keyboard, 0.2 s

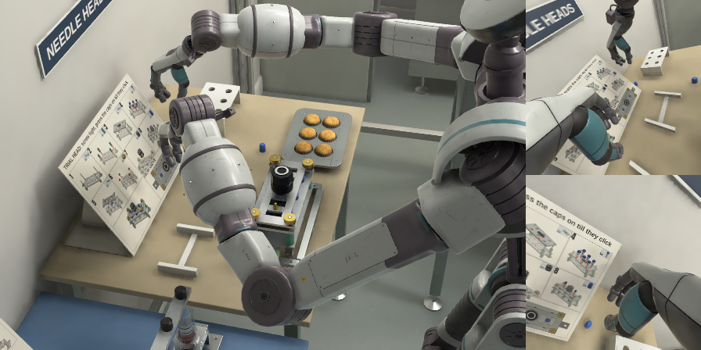R -287 1175 1772, -1 100 1, -91 -1 41, 27, tips 21 34 153, 34 82 155, 9 82 154. L -231 1156 1440, 0 100 0, 61 0 -80, 38, tips 21 -29 153, 34 -87 154, 9 -87 154. Base. Camera 1349, -2 64 77, 100 3 0

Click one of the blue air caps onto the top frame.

R> a1 r5 s1 x1 L> x1
